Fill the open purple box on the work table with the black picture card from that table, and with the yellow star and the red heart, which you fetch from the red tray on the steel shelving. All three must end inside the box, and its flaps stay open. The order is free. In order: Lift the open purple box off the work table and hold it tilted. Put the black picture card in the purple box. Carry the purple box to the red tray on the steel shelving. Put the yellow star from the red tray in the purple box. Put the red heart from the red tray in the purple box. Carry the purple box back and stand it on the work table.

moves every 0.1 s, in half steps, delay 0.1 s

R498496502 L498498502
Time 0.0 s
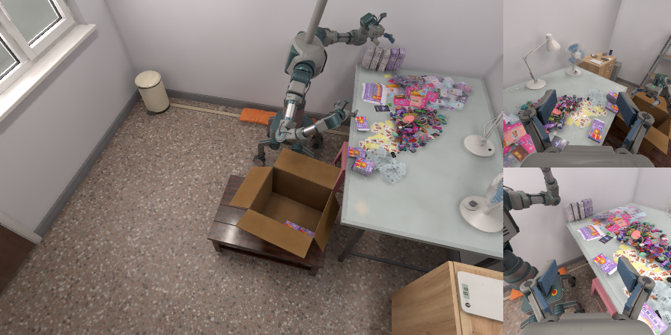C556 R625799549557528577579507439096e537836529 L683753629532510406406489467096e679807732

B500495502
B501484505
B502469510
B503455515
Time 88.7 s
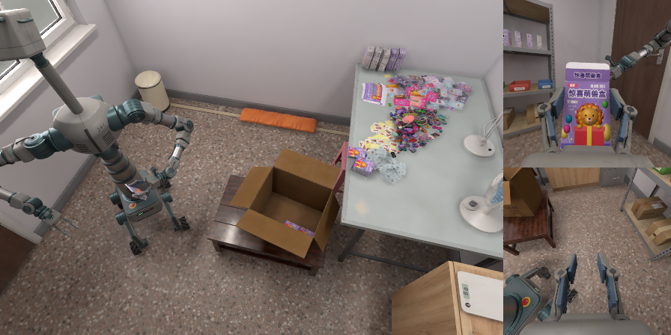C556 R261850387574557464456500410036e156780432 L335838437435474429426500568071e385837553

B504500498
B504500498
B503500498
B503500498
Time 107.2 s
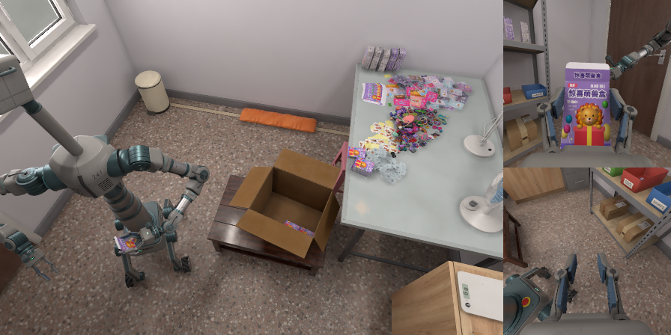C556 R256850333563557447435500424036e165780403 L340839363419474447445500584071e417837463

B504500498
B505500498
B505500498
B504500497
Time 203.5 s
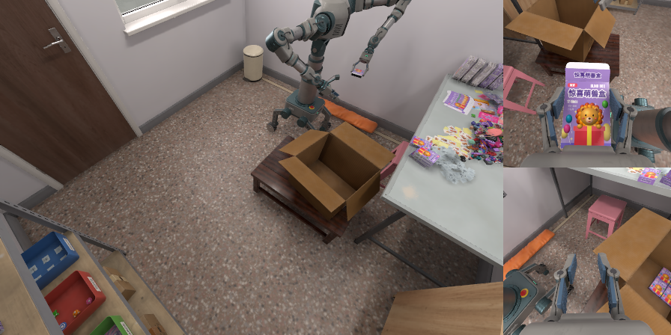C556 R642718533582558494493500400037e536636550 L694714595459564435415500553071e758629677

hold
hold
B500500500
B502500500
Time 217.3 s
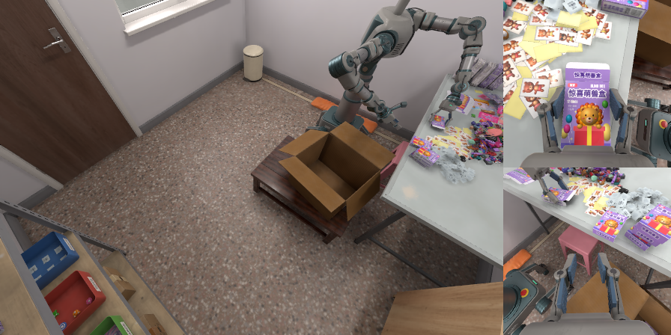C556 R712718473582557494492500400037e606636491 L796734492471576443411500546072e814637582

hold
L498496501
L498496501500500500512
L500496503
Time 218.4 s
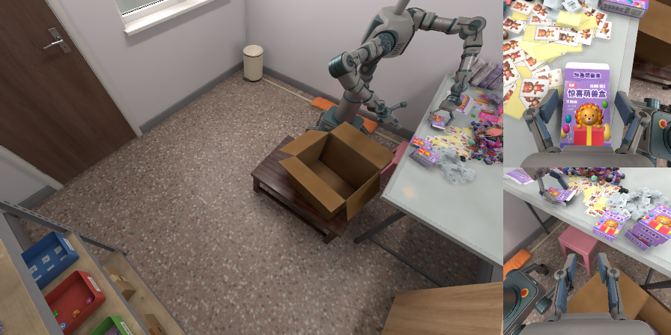C556 R712718473582557493492500400037e606636491 L796734492471577443411500546091e814636582

L504472515
L508456519
L510438523
L514422527
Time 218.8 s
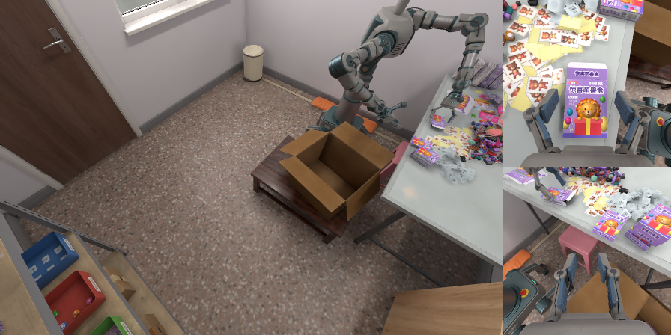C556 R712718473582557494492500400037e606637491 L797727495471576442411501546091e815629586

L515410529
L514406527
L510418523
L506442518
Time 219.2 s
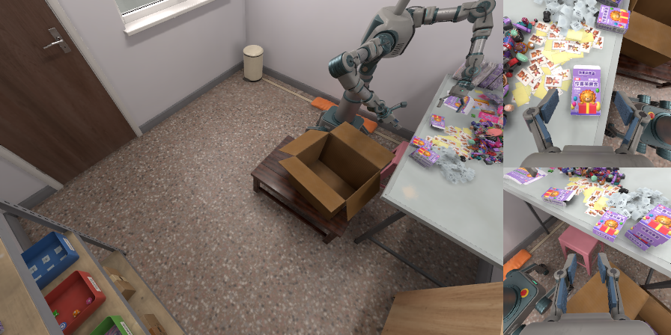C556 R712718473582557493492500400037e606637491 L800708500471576442411501546091e815613594

L503466510
hold
hold
L500496503
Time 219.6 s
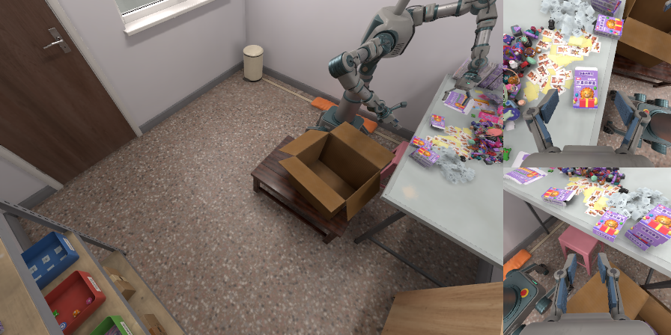C556 R712718473582557493492500400037e606637490 L801703502471576443411500546091e815610595

hold
hold
L500498503
hold
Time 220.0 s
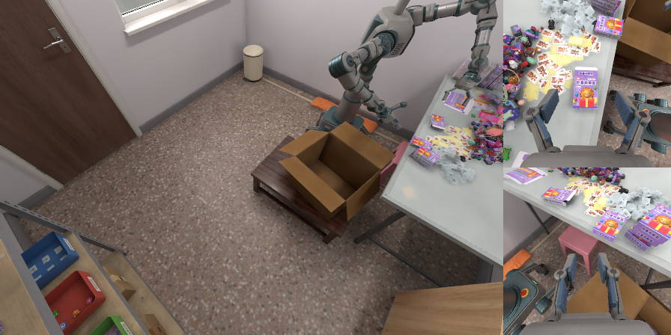C556 R712718473582557493492500400037e606636490 L801703502471576443411500546091e815610596

hold
hold
hold
hold
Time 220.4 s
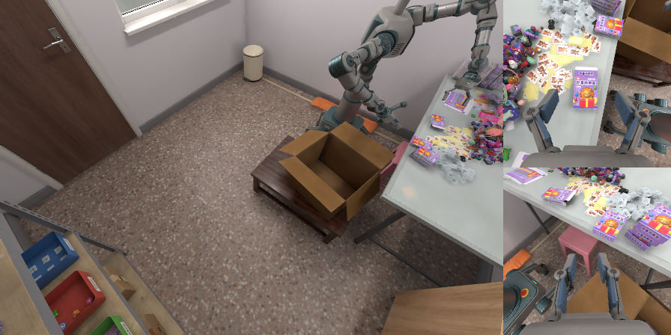C556 R712718473582557493492500400037e606636490 L801703502471576443411500546091e815610596

hold
hold
hold
hold
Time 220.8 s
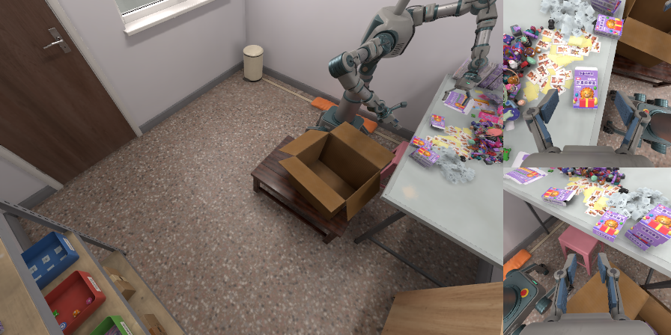C556 R712718473582557493492500400037e606636490 L801703502471576443411500546091e815610596

done
